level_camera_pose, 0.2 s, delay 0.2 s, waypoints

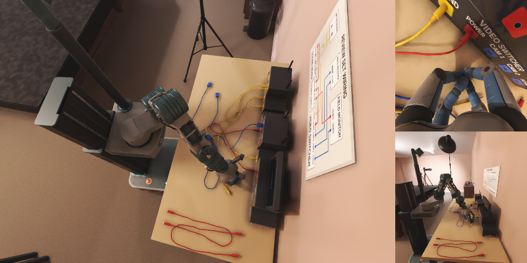R 86 1040 166, 39 91 -14, -29 -1 -96, 15, tips 0 -12 157, 24 0 157, 0 23 165, 7 0 143. Base. Camera 1064, -9 92 38, 100 10 0
R521760291539591486471499404015t500500500i500500500m500500500r500500500 B500500500

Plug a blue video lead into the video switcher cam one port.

R521760291539591487471499404000t500507500m500498500r499500501
